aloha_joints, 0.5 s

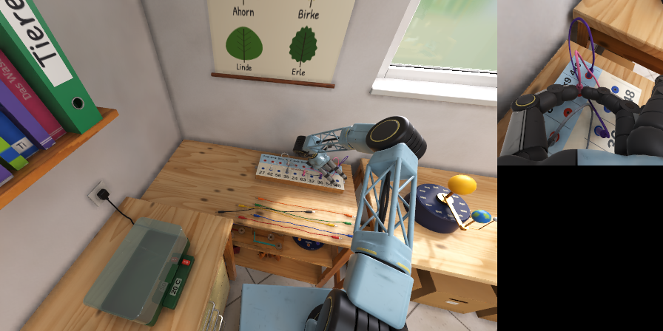R joints 27 70 41 83 79 -74 40, 868 -222 79, 18 -71 -68, -96 -28 5, 4, tips 0 -15 159, 30 126 156, 0 12 161, -30 126 155. Torso joints 559. Base. Camera 21 207 932, 70 4 -72, 5 -100 0
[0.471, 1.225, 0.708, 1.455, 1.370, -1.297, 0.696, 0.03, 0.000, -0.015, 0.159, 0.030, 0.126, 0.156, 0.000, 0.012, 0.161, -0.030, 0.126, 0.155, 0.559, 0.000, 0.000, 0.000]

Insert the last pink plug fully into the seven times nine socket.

[0.466, 1.233, 0.701, 1.453, 1.362, -1.298, 0.705, 0.00, 0.000, 0.000, 0.148, 0.030, 0.126, 0.155, 0.000, -0.012, 0.145, -0.030, 0.125, 0.156, 0.559, 0.000, 0.000, 0.000]
